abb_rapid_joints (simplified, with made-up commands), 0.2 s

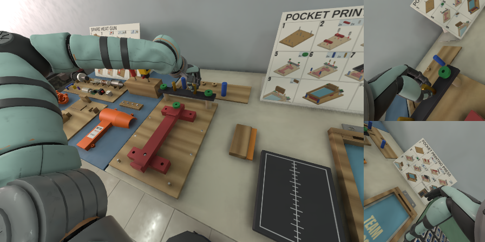R joints 107 91 -62 106 124 -88 51, 539 -273 1085, 0 0 -100, 94 34 0, 81, tips 13 -10 103, 18 89 104, 3 90 105. L joints 134 92 -120 117 84 -56 76, 567 312 954, 9 4 -99, -100 0 -10, 5, tips 12 -31 104, 20 -48 105, 6 -48 105. Torso joints 145. Base. Head 36 35. Camera 198 51 1254, 49 49 -72, 57 -81 -15
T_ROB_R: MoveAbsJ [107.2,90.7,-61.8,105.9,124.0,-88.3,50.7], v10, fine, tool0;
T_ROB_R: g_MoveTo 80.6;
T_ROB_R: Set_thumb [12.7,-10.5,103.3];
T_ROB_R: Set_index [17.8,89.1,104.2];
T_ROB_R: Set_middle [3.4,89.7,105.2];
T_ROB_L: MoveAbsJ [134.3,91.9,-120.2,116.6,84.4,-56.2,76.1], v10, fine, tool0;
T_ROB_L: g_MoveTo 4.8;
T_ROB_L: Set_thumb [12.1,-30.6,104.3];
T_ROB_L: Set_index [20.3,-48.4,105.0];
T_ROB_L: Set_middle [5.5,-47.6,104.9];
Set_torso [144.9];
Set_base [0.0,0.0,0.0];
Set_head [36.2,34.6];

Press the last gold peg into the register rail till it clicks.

T_ROB_R: MoveAbsJ [107.4,90.5,-61.8,105.6,124.0,-88.6,50.8], v10, fine, tool0;
T_ROB_R: Set_thumb [12.6,-10.3,103.3];
T_ROB_R: Set_index [17.8,89.0,104.3];
T_ROB_R: Set_middle [3.4,89.6,105.3];
T_ROB_L: MoveAbsJ [133.4,91.6,-120.5,116.6,83.4,-55.4,76.6], v30, fine, tool0;
T_ROB_L: g_MoveTo 0.0;
T_ROB_L: Set_thumb [15.0,-47.8,97.3];
T_ROB_L: Set_index [18.3,-40.5,102.0];
T_ROB_L: Set_middle [5.0,-39.6,101.3];
Set_base [0.1,0.1,0.0];
